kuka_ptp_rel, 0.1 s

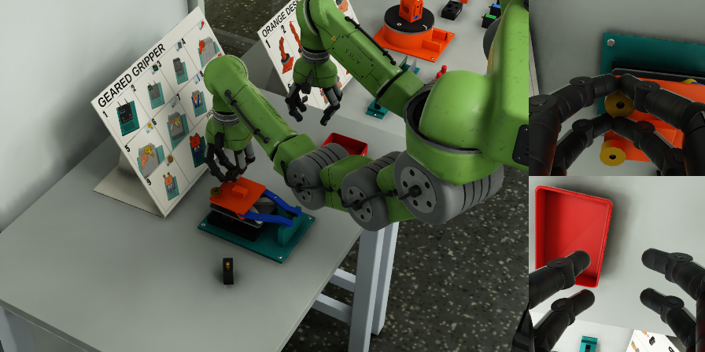R joints 10 -6 64 58 111 158 87, 510 -276 983, 0 0 -100, 97 23 0, 39, tips 18 -28 147, 18 27 147, -18 27 147, -18 -27 147. L joints -26 44 6 54 133 130 163, 598 -57 940, 0 0 -100, -100 -7 0, 0, tips 19 7 145, 18 -7 145, -18 -9 146, -18 3 144. Torso joints 772. Base. Camera -109 1068 2130, 36 -65 -67, -88 -48 0

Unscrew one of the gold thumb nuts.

R: GRIP(39.5)
L: GRIP(12.2)
